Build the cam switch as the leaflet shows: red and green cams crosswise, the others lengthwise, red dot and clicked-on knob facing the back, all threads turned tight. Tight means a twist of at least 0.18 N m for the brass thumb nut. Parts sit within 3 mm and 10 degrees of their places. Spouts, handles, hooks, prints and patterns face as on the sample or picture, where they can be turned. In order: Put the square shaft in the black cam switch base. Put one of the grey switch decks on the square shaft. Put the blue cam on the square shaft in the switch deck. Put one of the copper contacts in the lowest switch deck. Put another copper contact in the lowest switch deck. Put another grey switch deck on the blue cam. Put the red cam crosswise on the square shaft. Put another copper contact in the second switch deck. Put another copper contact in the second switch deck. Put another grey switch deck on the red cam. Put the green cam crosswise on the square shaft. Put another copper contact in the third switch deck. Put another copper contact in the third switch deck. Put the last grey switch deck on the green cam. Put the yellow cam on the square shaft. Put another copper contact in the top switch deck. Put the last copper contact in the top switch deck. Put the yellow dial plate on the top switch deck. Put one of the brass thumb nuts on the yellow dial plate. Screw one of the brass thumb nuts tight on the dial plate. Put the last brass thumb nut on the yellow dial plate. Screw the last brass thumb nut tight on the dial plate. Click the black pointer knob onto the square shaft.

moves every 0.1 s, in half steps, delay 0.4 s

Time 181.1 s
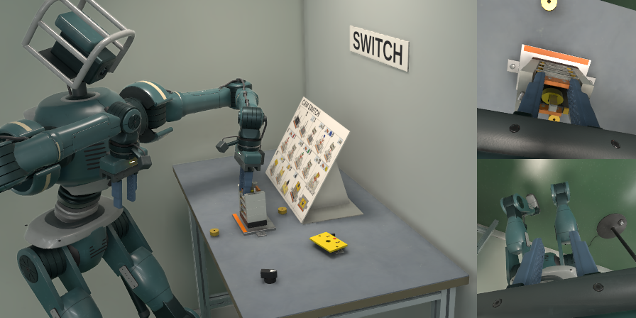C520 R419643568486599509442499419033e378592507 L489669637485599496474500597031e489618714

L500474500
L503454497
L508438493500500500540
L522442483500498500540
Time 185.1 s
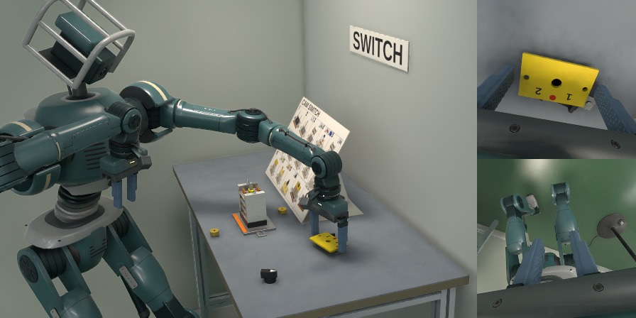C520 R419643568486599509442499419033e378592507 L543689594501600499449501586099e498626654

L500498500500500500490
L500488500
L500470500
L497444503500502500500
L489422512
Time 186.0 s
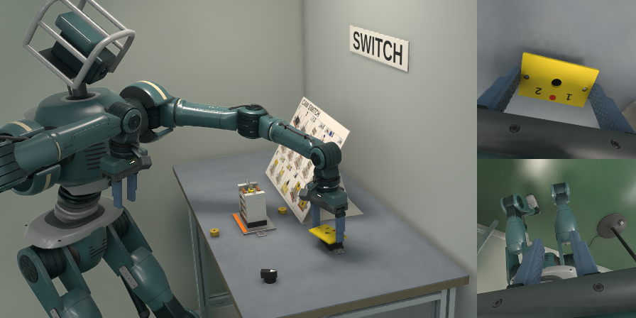C520 R419643568486598509442499419033e378592507 L543681594501600499450501586088e499623655

L417438578501514502500e494476602
L410452582501514502500e487484600
L405470586502514501500
L403486586501514502500
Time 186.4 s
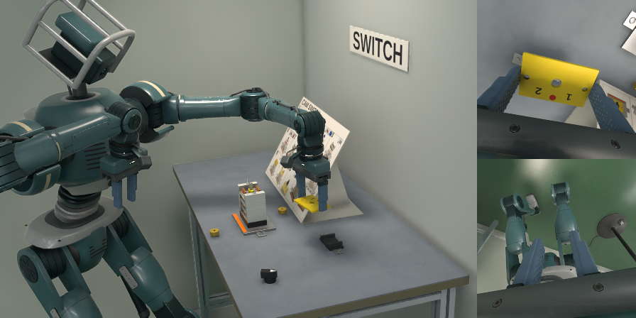C520 R419643568485598510442499419033e378592507 L532663605501600499456501590088e501616671

L404496584501514502500
L411502577501512502500
L429510561501510504500
L450520542
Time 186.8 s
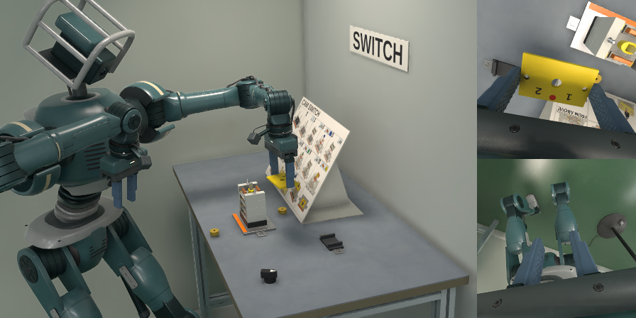C520 R419643568486598510442499419033e378593507 L513654622502600500465501594088e499612692

L473526523501504502500
L488528510
L497518503
L498508501
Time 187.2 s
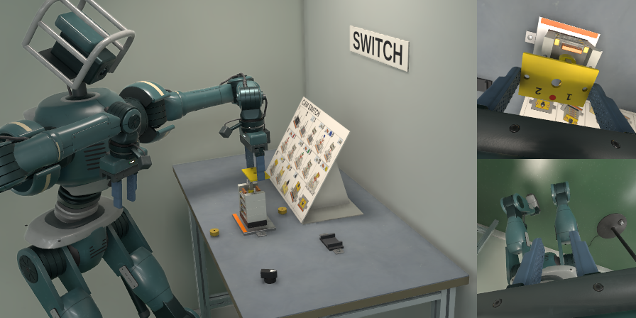C520 R419643568486598510442499419033e378593507 L497655636501600500472501596088e492613709

hold
hold
hold
L499502498
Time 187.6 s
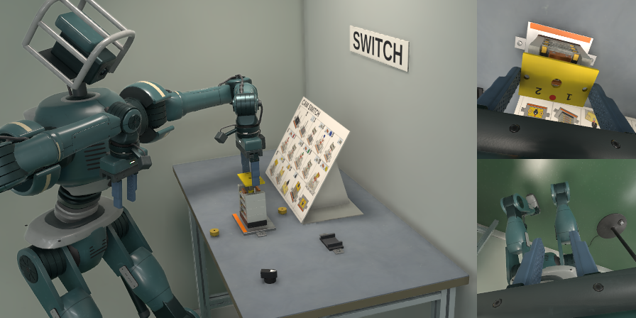C520 R419643568486598509442499419033e378593507 L494660638501600500473500596088e490615713

L499506498
L499512498
L500512500
L500510500
L500510500
L500510500
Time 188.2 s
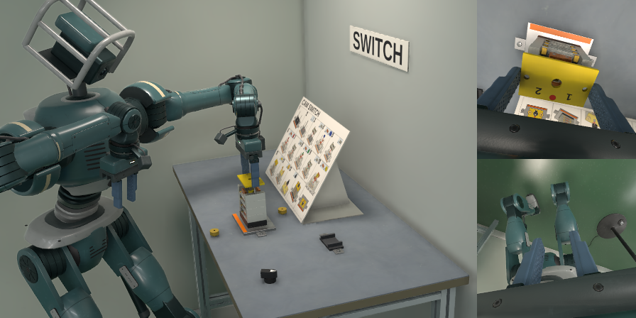C520 R419643568486598509442499419033e378593507 L494661638501600500473500596088e490615713

L500510500
L500510500
L500510500
L500510500
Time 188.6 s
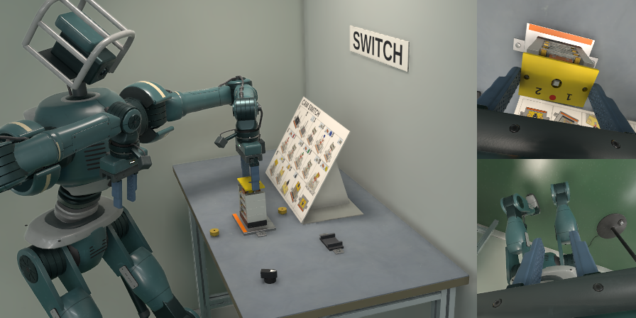C520 R419643568486598509442499418033e378593507 L494663638501600500473500596088e490616713

L500510500e501492502
L500508500e499494498
hold
L500502500
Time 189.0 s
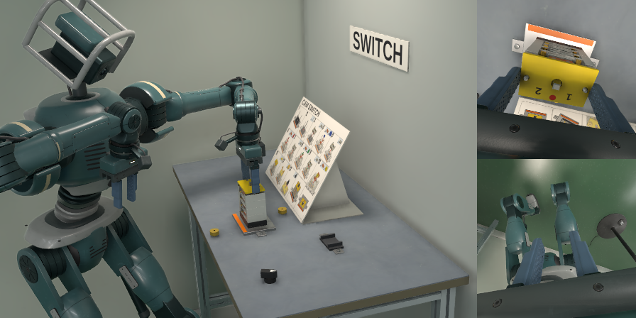C520 R419643568486598509442499419033e378593507 L494665638500600500473500596088e490616713

hold
hold
L500502500500500500510
L500502500500500500507
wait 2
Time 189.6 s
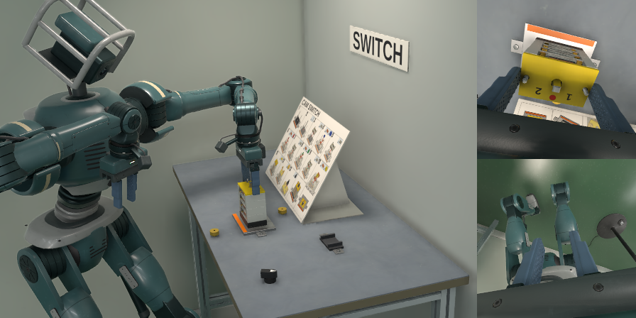C520 R419643568486598509442499419033e378592507 L494667638501600500473500596088e490616713

L500492500
L500482500
L502466501500500500460
L510452505501500502460
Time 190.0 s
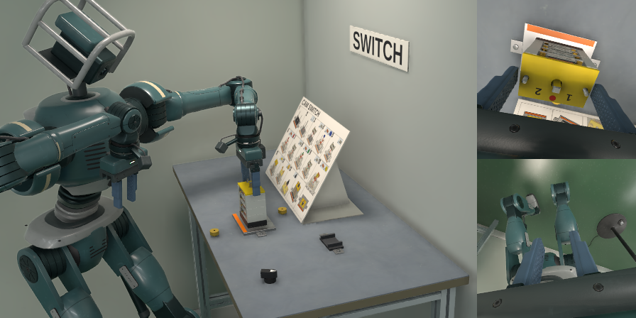C520 R419643568486598509442499419033e378592507 L494667638501600500473500596095e490616713

L525454513499500504460
L543470525498500507463
L559500534499500509500
L566528538499500509500
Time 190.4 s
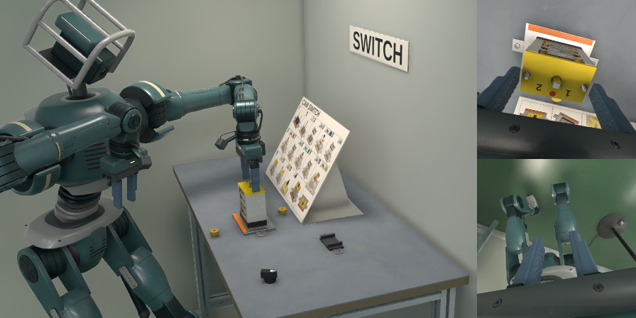C520 R419643568486598509442499419033e378592507 L494663638501600500473500596086e490615713

L561558536497500511500
L553584530497500511500
L541596523497500511500
L528594517499500509500
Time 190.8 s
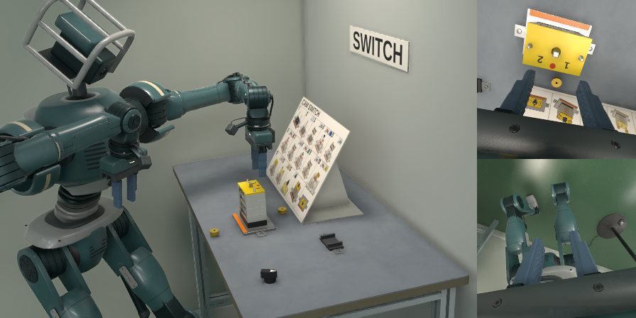C520 R419643568486599509442499419033e378592507 L502657643496600499474500596050e488614716

L518576511497500505500
L510552505
L504528501
L499512498
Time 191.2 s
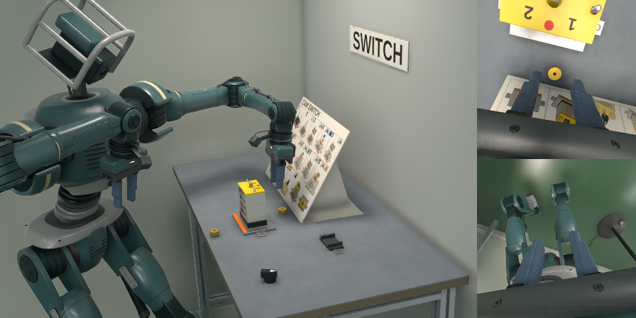C520 R419643568486599509442499419033e378592507 L514672649487599497474500596040e487618718

hold
hold
hold
L500510500
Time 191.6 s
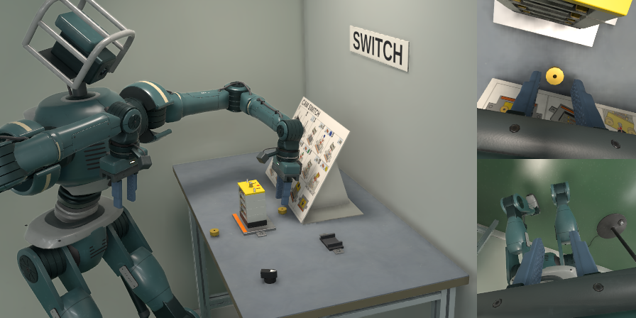C520 R419643568486599509442499419033e378592507 L516684650485599495474500596040e487621717

L498522501e501500498
L498532501e505498494
L500534500e503506495
L502526499e503508495
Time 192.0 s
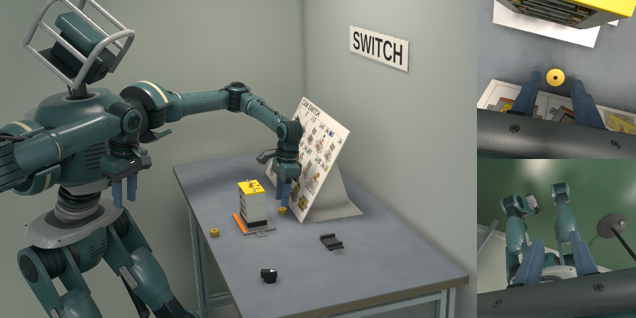C520 R419643568486598509442499419033e378592507 L516685650485599495473501596040e487621717

L500514500
L499506498
hold
hold
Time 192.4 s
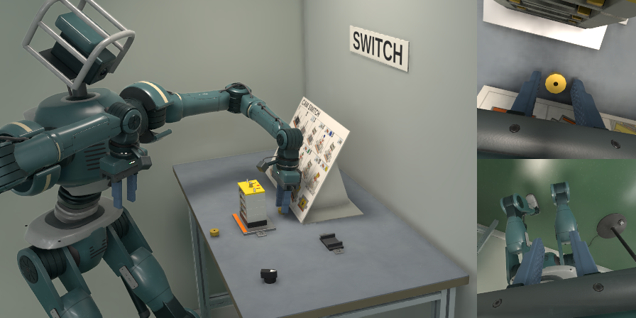C520 R419643568486598509442499419033e378593507 L516691650485599495473500596040e487621716

hold
L500500500500500500460
hold
hold
hold
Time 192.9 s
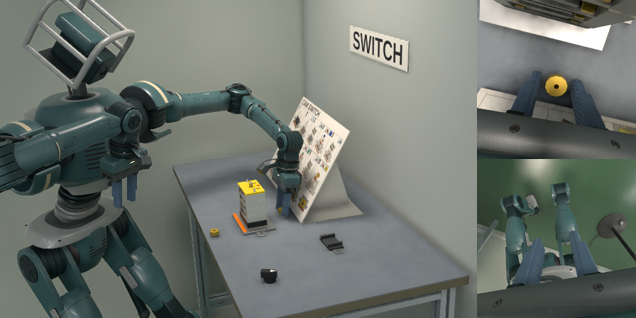C520 R419643568486598509442499418033e378592507 L516692650485599495473501596040e488622716

hold
hold
L500494500
L500482500
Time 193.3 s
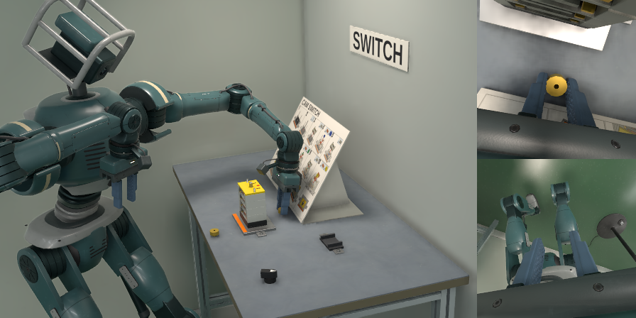C520 R419643568486598509442499419033e378592507 L516692650485599495473501596025e488622716

L500456500
L500430500
L501402502
L500384500
L498382501
L493394498
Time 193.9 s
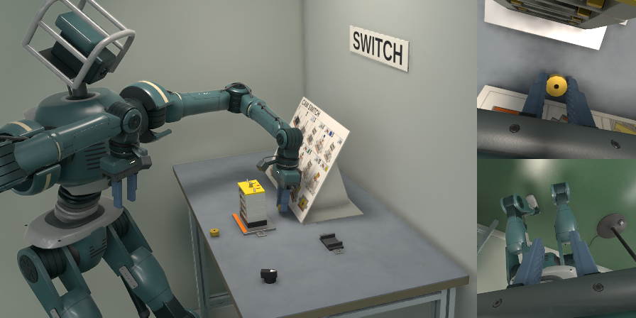C520 R419643568486598509442499419033e378592507 L516688650485599495473501596024e487621716

L479418498
L458444494
L434468491
L412488487
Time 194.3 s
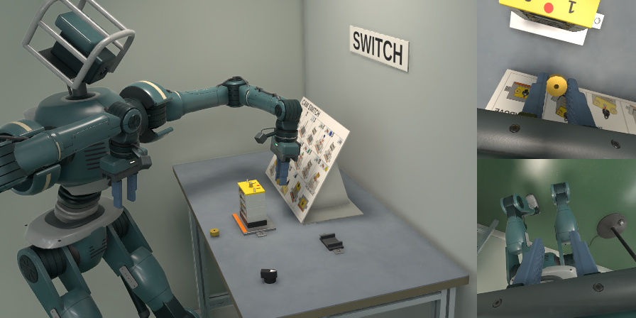C520 R419643568486598509442499419033e378592507 L516666650485599495474501596024e487616718

L410502488
L428514491
L452522494501502502500
L475528495
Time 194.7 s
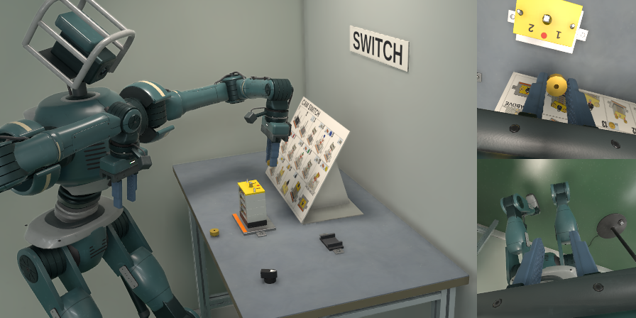C520 R419643568485598509442499419033e378592507 L507653649485599496474500596024e486614719

L491522499
L500512500
hold
L500500500
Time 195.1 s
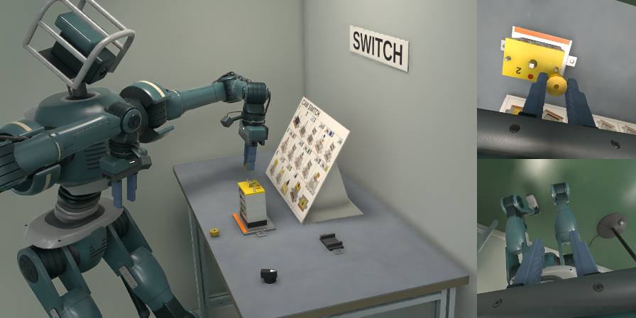C520 R419643568486598509442499419033e378592507 L492655647485599496474500597024e484614721

hold
L500500500500498500500
L499500498498498499500
L499504498498498499500
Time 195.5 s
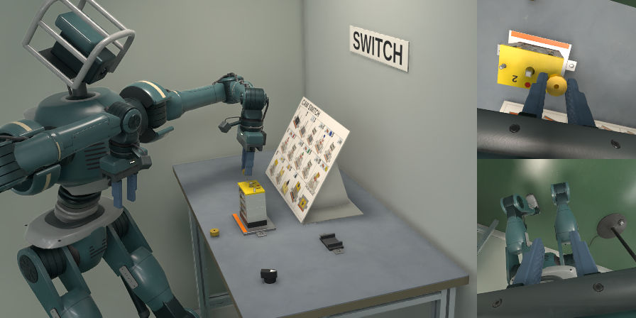C520 R419643568486598509442499419033e378592507 L491659647485599496475500597024e484615722

L500510500
L500514500
L500514500
L500512500
L500510500
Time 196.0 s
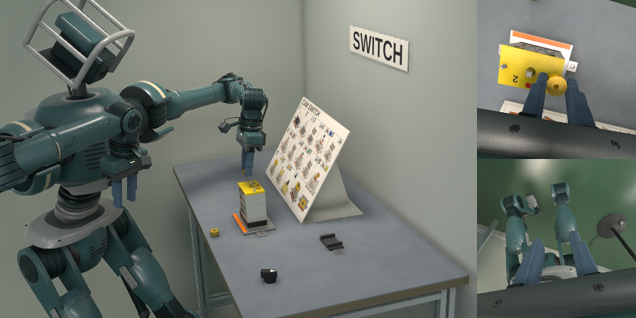C520 R419643568486599509442499419033e378592507 L491659647486599495473501596024e483615722

L500510500
L500508500
L500506500
hold
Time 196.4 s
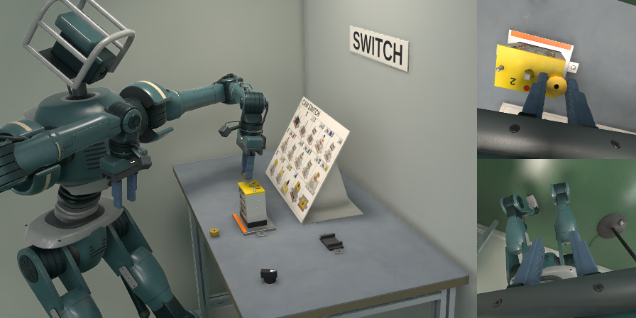C520 R419643568486598509442499419033e378592507 L491662647486599495473501596024e483615722

hold
L500502500500500500510
L500502500500500500508
hold
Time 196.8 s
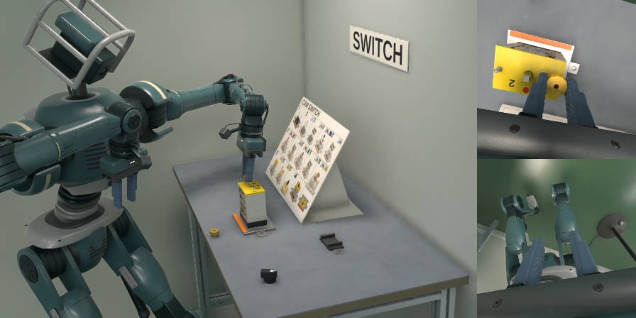C520 R419643568486599509442499419033e378592507 L491663647486599495473501596024e483616722

hold
L500500500503500495500e502492499
L502500501505500488500
L502500501505500482500
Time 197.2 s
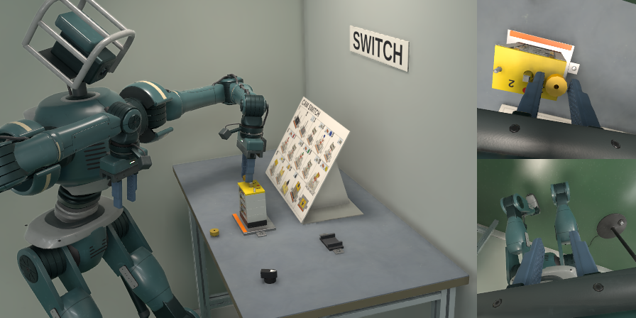C520 R419643568486598509442499419033e378592507 L491664647485599495473501596032e483616722

L502502501504500480500
L502500499505486484500
L502500499504464493500
L500500500501442498500
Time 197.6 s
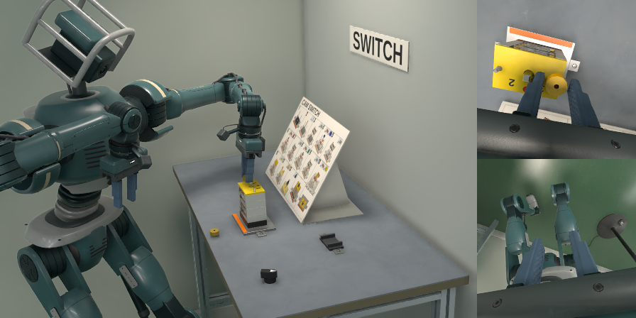C520 R419643568486599509442499418033e378592507 L492664647491600497473501596032e483615722

L500500500500426500500
L500500500498416501500
L500500500498414501500
L500500500500420500500
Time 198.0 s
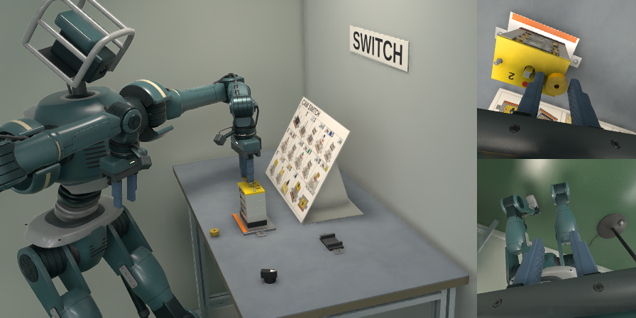C520 R419643568486598509442499419033e378592507 L492664647500600500458500591032e484615721

L500500500500430500500
L500500500500450500500
L500500500500476500500
hold
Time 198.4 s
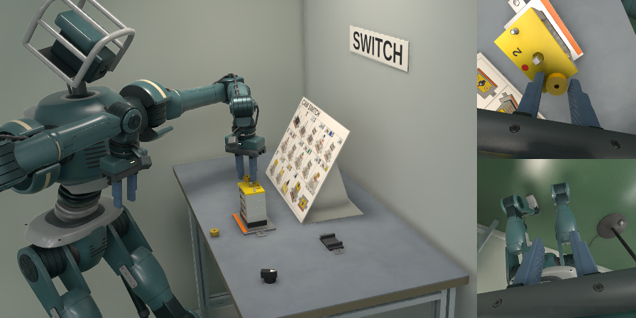C520 R419643568486599509442499419033e378592507 L492664647500600499414501552032e483615722

hold
L500500500500500500494
hold
L500500500500500500494
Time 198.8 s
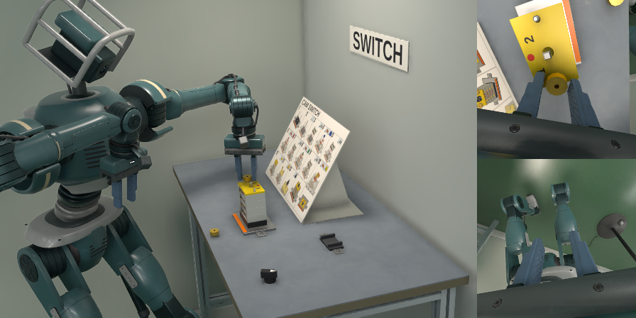C520 R419643568486599509442499419033e378592507 L492664647500600499403501525032e484615722

L500500500500500500494
hold
L500500500500500500494
L500500500500518500500
L500500500500548500500
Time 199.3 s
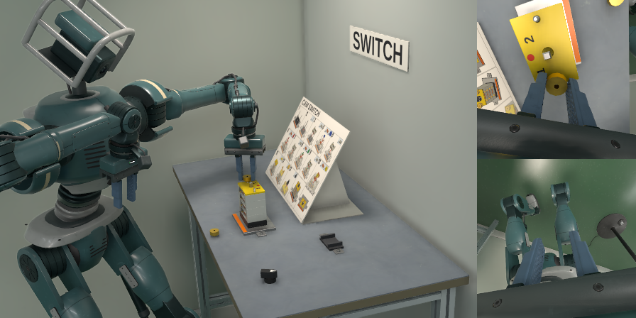C520 R419643568486599509442499419033e378592507 L492664647500600499403500524026e484615722

Re498500501 L500500500500576500500e500494500
L500500500500596500500
L500500500500606500500
L500500500500612500500
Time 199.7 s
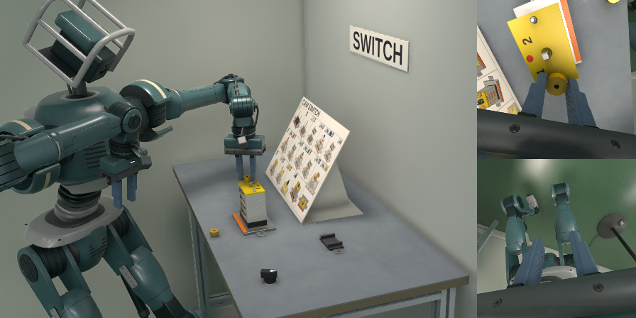C520 R419643568486598509442499419033e378592507 L492664647500600499406500533025e484615722

L500500500500612500500
L500500500500612500500
L500500500499612498500
L500500500499612498500
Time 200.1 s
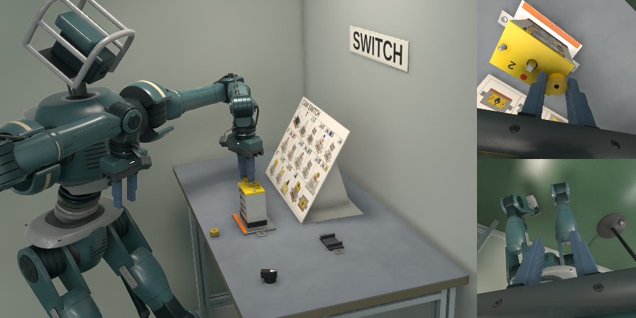C520 R419643568485598509442499419033e377592507 L492664647500600499448501586025e484615722

Re501500502 L500500500500610500500e500494500
L500500500502610499500
L500500500502612499500
L501500502500612500500
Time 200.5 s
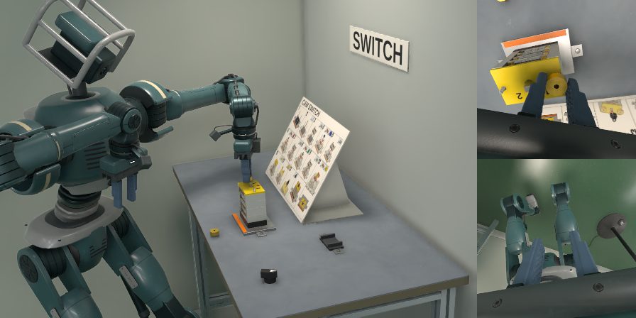C520 R419643568486598509442499419033e377592507 L492664647500600499526501597025e484615722

L501500502500612500500
L501500502499610498500
L501500502502612499500
L501500502502612499500
